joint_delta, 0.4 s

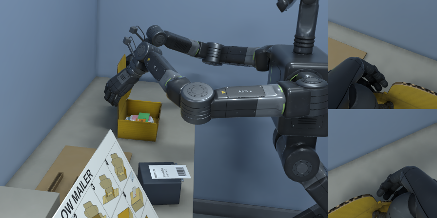R joints 79 43 -59 82 60 -78 94, 645 -241 989, 19 58 -79, 66 -67 -33, 25, tips 13 27 124, 21 66 125, 4 67 125, -13 64 121, -26 70 109. L joints 86 10 -71 72 51 -80 113, 643 -38 989, 16 -59 -80, -73 -61 30, 26, tips 15 -25 125, 21 -66 125, 4 -66 125, -13 -67 122, -27 -72 110. Torso joints 262. Base. Camera 404 1346 1502, 4 -93 -37, -99 -7 8

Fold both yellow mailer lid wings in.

R504479491521453413740483t503513497i500496499m500499499r500498500l498499500 L495449515473461385732480t501483496i500507498m500502499r500504500l500501500 T501 B500500500
